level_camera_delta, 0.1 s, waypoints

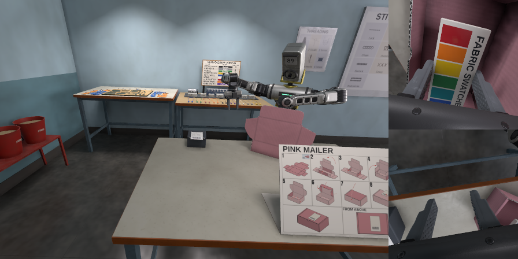R 292 328 1216, 11 99 -8, 99 -10 11, 50. L 529 422 980, 0 100 0, -54 0 -84, 57. Base. Camera 541, 1 39 92, 100 -4 0

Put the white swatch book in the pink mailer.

R499500499 L500501499500500500487 B500500499
